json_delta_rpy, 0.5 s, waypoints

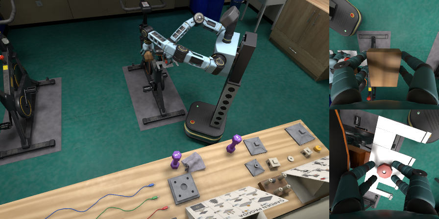R 510 9 78, 12 -15 -98, -80 57 -18, 35, tips 18 -27 131, 19 25 131, -19 24 131, -19 -25 131. L 612 202 230, 0 0 -100, 79 61 0, 64, tips 19 40 131, 19 -40 131, -19 -40 131, -19 40 131. Base. Camera 85 1414 1206, 18 -60 -78, -94 -34 4

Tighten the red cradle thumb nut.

{"right": {"position": {"x": -7.2, "y": 7.8, "z": 84.7}, "rotation": {"roll": -0.3, "pitch": -0.2, "yaw": -0.1}, "grip": 0.29, "thumb": {"thumb_x": 0.0, "thumb_y": 2.0, "thumb_z": 0.0}, "index": {"index_x": 0.0, "index_y": 0.2, "index_z": 0.1}, "middle": {"middle_x": 0.0, "middle_y": 0.4, "middle_z": 0.1}, "ring": {"ring_x": 0.0, "ring_y": 0.1, "ring_z": 0.0}}, "left": {"position": {"x": -1.3, "y": -1.1, "z": -0.1}, "rotation": {"roll": -0.2, "pitch": -0.1, "yaw": 0.3}, "grip": 0.44, "thumb": {"thumb_x": -0.1, "thumb_y": -17.0, "thumb_z": -2.0}, "index": {"index_x": -2.0, "index_y": 27.0, "index_z": -5.0}, "middle": {"middle_x": -2.0, "middle_y": 28.0, "middle_z": -5.0}, "ring": {"ring_x": -2.0, "ring_y": -27.0, "ring_z": -5.0}}, "base": {"forward": -0.1, "left": 0.1, "turn_left": 0.0}}
